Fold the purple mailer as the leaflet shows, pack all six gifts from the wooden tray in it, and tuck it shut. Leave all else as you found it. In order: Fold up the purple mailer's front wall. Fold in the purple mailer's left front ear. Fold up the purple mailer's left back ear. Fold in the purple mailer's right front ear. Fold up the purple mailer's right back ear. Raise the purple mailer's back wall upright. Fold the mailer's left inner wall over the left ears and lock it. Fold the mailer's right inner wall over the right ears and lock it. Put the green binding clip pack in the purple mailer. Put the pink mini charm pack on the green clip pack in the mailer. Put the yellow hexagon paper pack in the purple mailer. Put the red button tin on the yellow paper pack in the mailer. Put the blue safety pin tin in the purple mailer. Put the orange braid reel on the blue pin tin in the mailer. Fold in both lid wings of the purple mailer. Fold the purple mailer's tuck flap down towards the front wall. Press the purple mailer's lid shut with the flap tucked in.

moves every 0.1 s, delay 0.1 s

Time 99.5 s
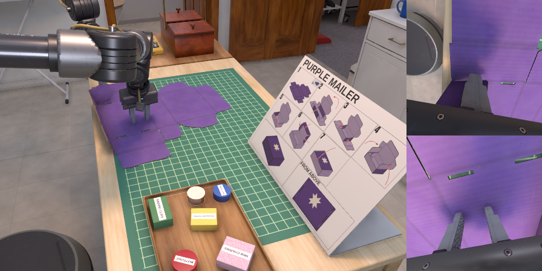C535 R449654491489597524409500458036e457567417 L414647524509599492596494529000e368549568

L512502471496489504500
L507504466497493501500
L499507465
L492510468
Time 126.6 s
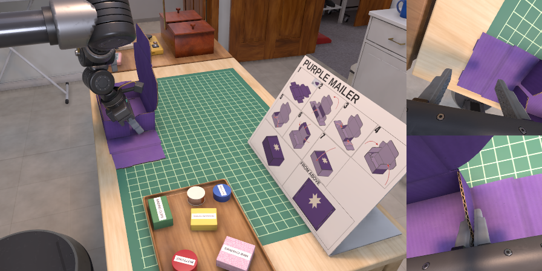C535 R453653473542590515534500406003e455552426 L413638557502600495553495415070e360538574

L502518515503519500497
L501518515503519501500e504510498
L502518514503518501497e504511498
L502512509502512501500e502508500
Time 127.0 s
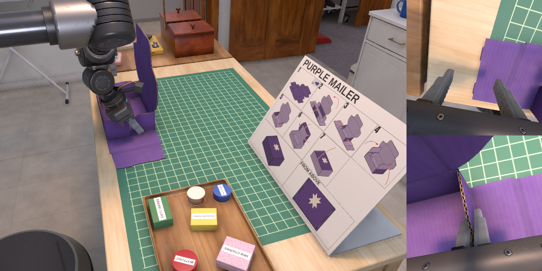C535 R453653473542590515534500406003e455552426 L413644563500600499529499404064e361541573

L502505504501505500497e500503501
L502501501
L501502500500500500497
hold
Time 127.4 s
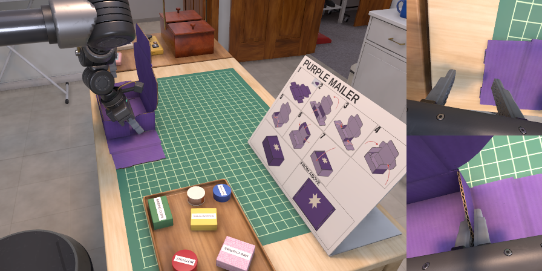C535 R453653473542590515534500406003e455552426 L413646564500600500521500402058e362543573

L502501501500500500497
hold
L502501500500500500497
hold
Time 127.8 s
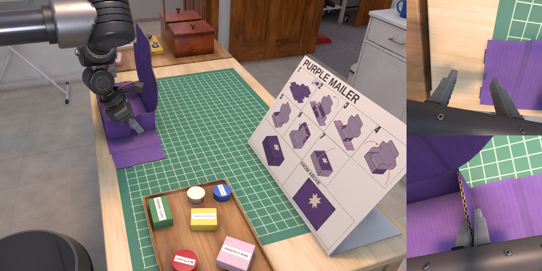C535 R453653473542590515534500406003e455552426 L413646564500600500521500402052e362543573

L502501501500500501497
hold
L502502501500500500497
hold
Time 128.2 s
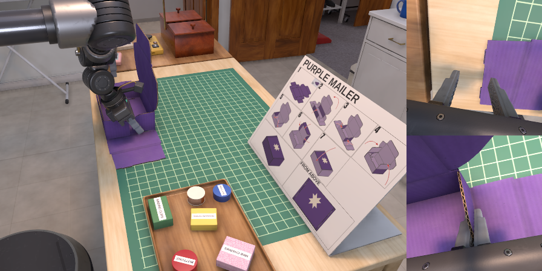C535 R453653473542590515534500406003e455552426 L413646564500600500521500402046e362543573

L501501500500500500497
L502501500
L502501501500500500497
hold
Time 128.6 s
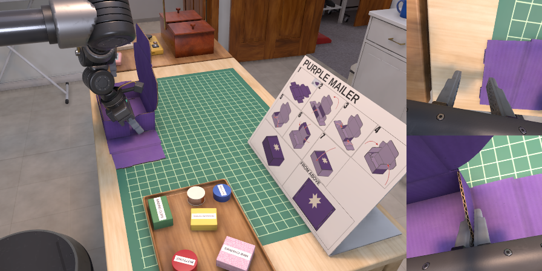C535 R453653473542590515534500406003e455552426 L413646564500600500521500402040e362543573

L502501501500500501497
L502501500
L502501500500500500497
hold
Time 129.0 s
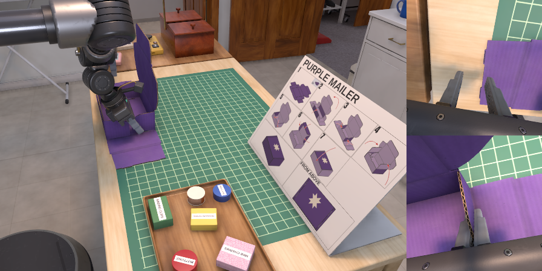C535 R453653473542590515534500406003e455552426 L413646564500600501521501402034e362543573

L501502501500500500497
hold
L502502501500500501497
hold
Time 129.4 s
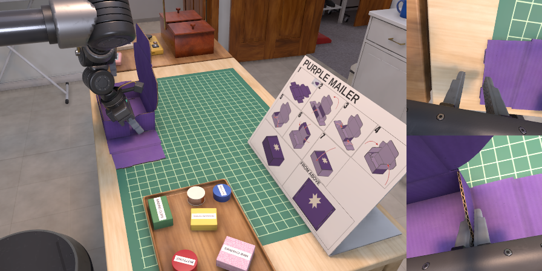C535 R453653473542590515534500406003e455552426 L413646564500600501521501402028e362543573

L502501500499500500497
hold
L501501501500500500497
L502501501
